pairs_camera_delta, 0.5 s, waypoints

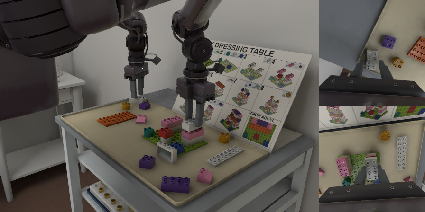R 100 42 861, 0 93 36, 62 28 -74, 31. L -90 -51 1205, 0 94 35, -47 31 -83, 42. Base. Camera 422, 0 -94 -35

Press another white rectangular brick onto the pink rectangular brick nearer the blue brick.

R: position x=+0 y=+8 z=+3 grip=-31 | L: position x=+1 y=+18 z=+7 rotation rx=+0.0 ry=+0.0 rz=-0.1 | base forward=+0 left=+0 turn_left=+0.0
